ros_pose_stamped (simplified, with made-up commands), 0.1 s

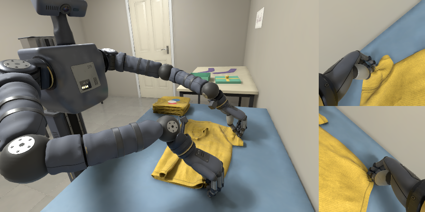R 665 -152 15, 7 0 -100, 100 0 7, 0, tips 17 55 118, 24 57 126, 5 46 121, -12 49 122, -28 51 109. L 742 155 20, 7 0 -100, -100 0 -7, 0, tips 19 -55 119, 28 -60 126, 4 -48 121, -13 -51 122, -28 -52 109. Base. Camera 690 -526 432, -38 84 -38, 92 38 -8
right_pose: {position: {x: 0.6649, y: -0.1520, z: 0.0152}, orientation: {x: 0.708, y: 0.705, z: 0.026, w: 0.025}}
right_gripper: {position: 0.0000}
right_thumb: {thumb_x: 0.0167, thumb_y: 0.0553, thumb_z: 0.1183}
right_index: {index_x: 0.0240, index_y: 0.0574, index_z: 0.1260}
right_middle: {middle_x: 0.0046, middle_y: 0.0456, middle_z: 0.1209}
right_ring: {ring_x: -0.0124, ring_y: 0.0489, ring_z: 0.1217}
right_little: {little_x: -0.0279, little_y: 0.0513, little_z: 0.1092}
left_pose: {position: {x: 0.7420, y: 0.1547, z: 0.0204}, orientation: {x: -0.706, y: 0.707, z: -0.023, w: 0.025}}
left_gripper: {position: 0.0000}
left_thumb: {thumb_x: 0.0193, thumb_y: -0.0549, thumb_z: 0.1185}
left_index: {index_x: 0.0279, index_y: -0.0598, index_z: 0.1264}
left_middle: {middle_x: 0.0039, middle_y: -0.0480, middle_z: 0.1209}
left_ring: {ring_x: -0.0126, ring_y: -0.0508, ring_z: 0.1217}
left_little: {little_x: -0.0280, little_y: -0.0520, little_z: 0.1091}
base: {forward: 0.0000, left: 0.0000, turn_left: 0.000}

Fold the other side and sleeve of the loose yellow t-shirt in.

right_pose: {position: {x: 0.6625, y: -0.1518, z: 0.0160}, orientation: {x: 0.708, y: 0.705, z: 0.035, w: 0.034}}
right_thumb: {thumb_x: 0.0200, thumb_y: 0.0743, thumb_z: 0.1061}
right_index: {index_x: 0.0191, index_y: 0.0344, index_z: 0.1153}
right_middle: {middle_x: 0.0047, middle_y: 0.0444, middle_z: 0.1203}
right_ring: {ring_x: -0.0125, ring_y: 0.0493, ring_z: 0.1217}
right_little: {little_x: -0.0278, little_y: 0.0517, little_z: 0.1092}
left_pose: {position: {x: 0.7352, y: 0.1545, z: 0.0333}, orientation: {x: -0.706, y: 0.707, z: -0.032, w: 0.035}}
left_thumb: {thumb_x: 0.0199, thumb_y: -0.0745, thumb_z: 0.1053}
left_index: {index_x: 0.0198, index_y: -0.0365, index_z: 0.1160}
left_middle: {middle_x: 0.0048, middle_y: -0.0469, middle_z: 0.1200}
left_ring: {ring_x: -0.0126, ring_y: -0.0507, ring_z: 0.1217}
left_little: {little_x: -0.0279, little_y: -0.0519, little_z: 0.1091}
base: {forward: 0.0001, left: 0.0000, turn_left: 0.000}
